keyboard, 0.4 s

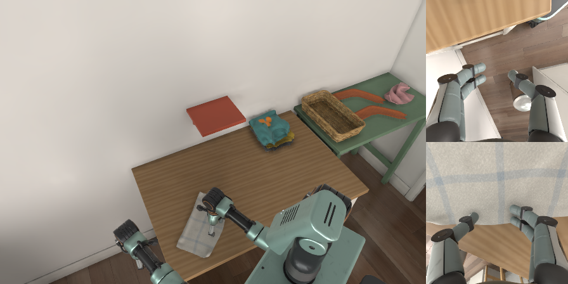R -25 1274 664, 2 100 3, 35 -3 94, 54, tips 0 -41 146, 12 29 147, -12 31 147. L -316 1225 507, 5 100 5, 12 4 -99, 39, tips 0 29 146, 12 -28 147, -12 -28 147. Base. Camera 1297, -2 74 68, 100 3 0

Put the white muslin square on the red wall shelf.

R> x15 thumb 0 7 -1 index 0 -3 0
